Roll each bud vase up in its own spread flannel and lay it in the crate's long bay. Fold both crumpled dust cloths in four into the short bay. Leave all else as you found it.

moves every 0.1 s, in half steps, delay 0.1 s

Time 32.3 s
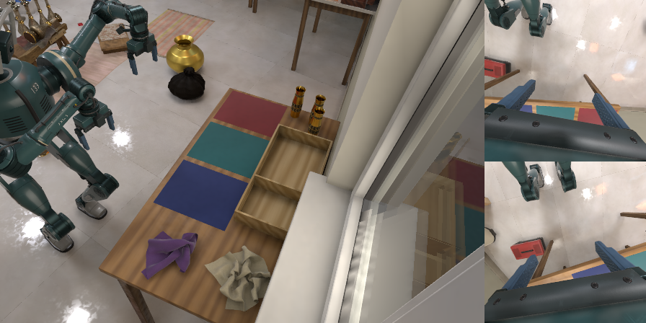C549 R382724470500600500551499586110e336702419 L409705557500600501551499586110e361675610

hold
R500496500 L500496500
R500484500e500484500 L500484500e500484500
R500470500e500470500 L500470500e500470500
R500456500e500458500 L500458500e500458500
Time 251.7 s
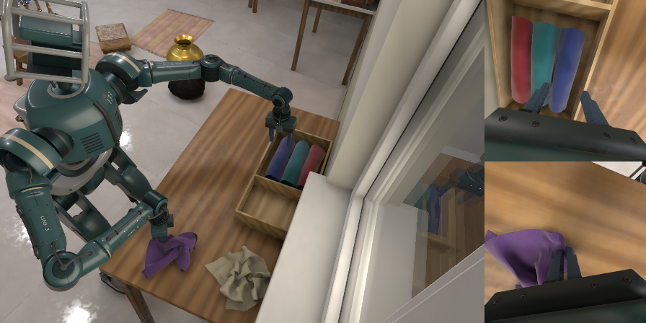C549 R446771399500600500485500599006e399709339 L551741494512599496408512537061e479685530

hold
hold
hold
R498506499501500502497
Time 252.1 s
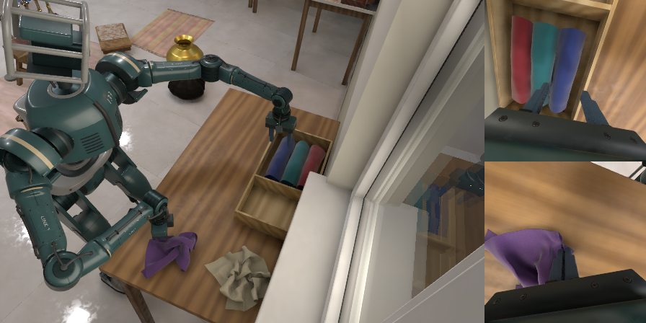C549 R446771399501600500485500599002e400709339 L551741494512599496408512537061e479685530

hold
R498506499500500500500
R498506499500500500504
hold
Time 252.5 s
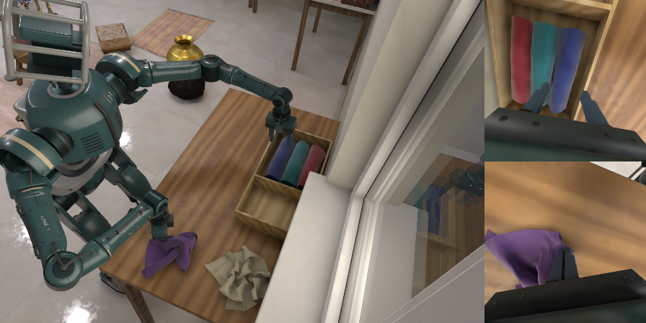C549 R446771399500600500485500599002e400709339 L551741494511599496408512537061e479685530

hold
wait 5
R500500500 L494500498498500501494
R500494500 L488498497493500502500
R501482498 L479496492490500506494
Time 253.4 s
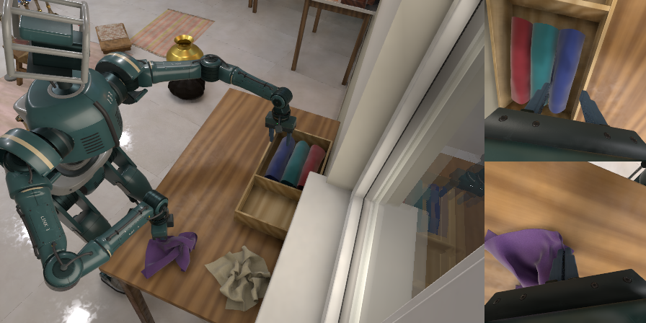C549 R446771399500600500485500599002e400709339 L550741494511599494408512537055e479685531

R501468496500498500500 L472494490485500508494
R505458497500496500500 L464494488480502511494
R507450498500494500500 L460492487478502511494
R509446498499490502500 L454492485478502513494
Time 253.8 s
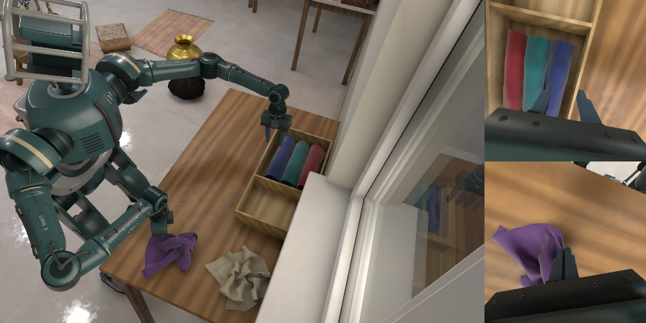C549 R446763398500600500482500598002e400705338 L543739491504598481408511537043e476686538

R511444497499486502500 L451492482475502514500
R513442497500484500500 L451490482475502514500
R513440497500482500500 L450490484475502514500
R513438497500482500500 L452490485475502514500
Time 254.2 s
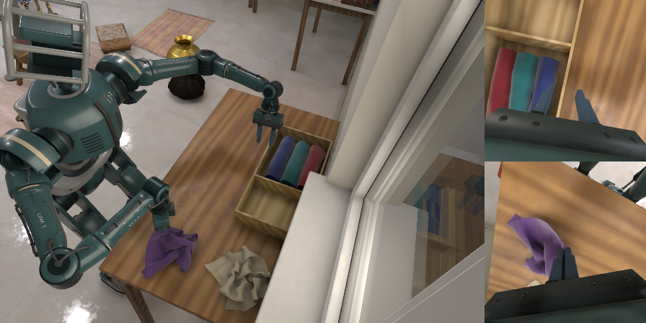C549 R449750398500600500471500596002e403699338 L532737487494593464407509536040e472688546

R514438495500482500500 L454492485475502514500
R514440495500482500500 L455490484475502514500
R513440497500482500500 L451490481475502514500
R514442502500480500500e517464507 L452494477475502514500
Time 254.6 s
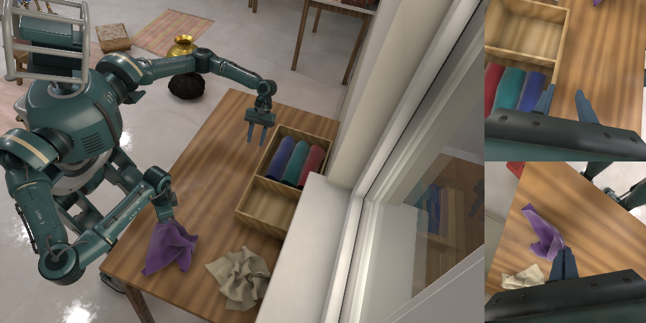C549 R451737397500600500458500591002e405693338 L522735484485584448407506536040e468691552

R514442504500480500500 L455494475476502512500
R514442510499478502500e520458510 L456496471474502512500
R513442514500476500500e520448512 L456496471474502514500e485510517
R514442518500476500500e519450513 L456498470474502514500e486508515
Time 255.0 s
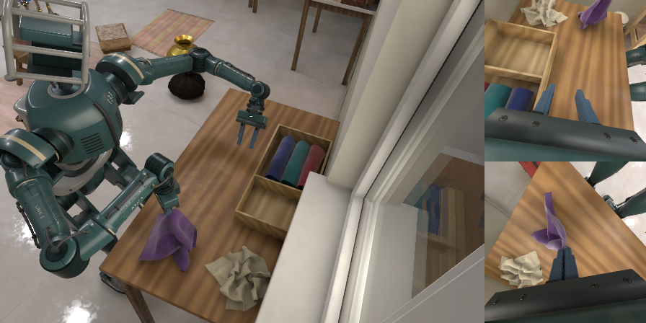C549 R454724399500600500444500583002e409684340 L512734478477571434407504537040e464693556

R514442518500476500500e520448518 L456498470474500512500
R514442518500474500500e516448517 L456498470476500512500
R514440518500474500500e512440518 L460498472476500512500
R513440520500474500500e509440519 L458498470476502512500
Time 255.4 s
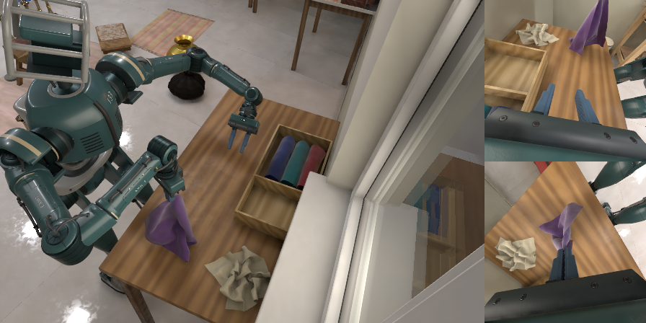C549 R457711403500600500429500570002e413672344 L503733471471556422407503536040e461696559

R514442518500474500500e511450522 L458496470474502512500
R514444518502474501500e508450523 L456496471474500514500
R514442518502476501500e508450525 L458496472474500514500
R513440520500476500500e507454527 L460496472476502512500
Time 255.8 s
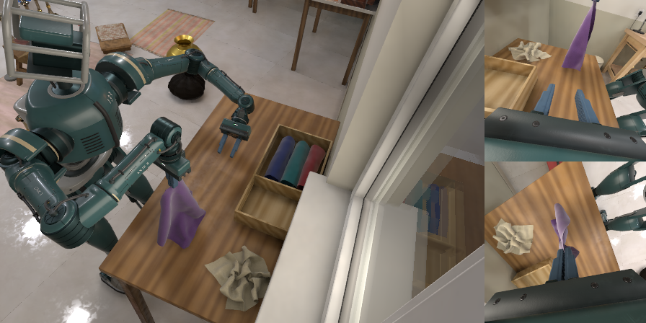C549 R460699407499600500417499556002e415661349 L495733465467537413407501536040e458699561

R514440518500474500500e505450528 L462496473477502510500
R512448516500476500500e503456526 L466496478479500509500
R510454515501480498500e500462523 L472496482483500508500e489524501
R508468510501486498500e497470518 L481498487488500507500e490526499
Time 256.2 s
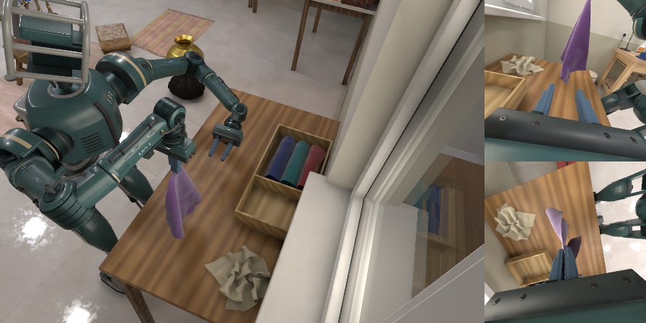C549 R462689410499600500409499542002e416653353 L488732460464523409407501537040e457702561

R505480505500492500500e497478512 L486500492493500504500e492520498
R503490503500496500500e498488506 L493500496495500503500
hold
hold
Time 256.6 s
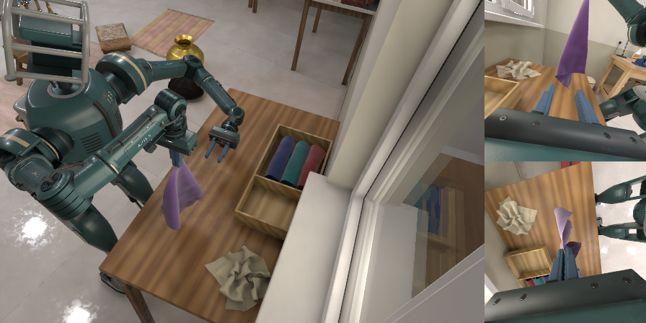C549 R463685412500600500407500537002e415649356 L485732459463517408407500537040e455706561

hold
hold
hold
hold
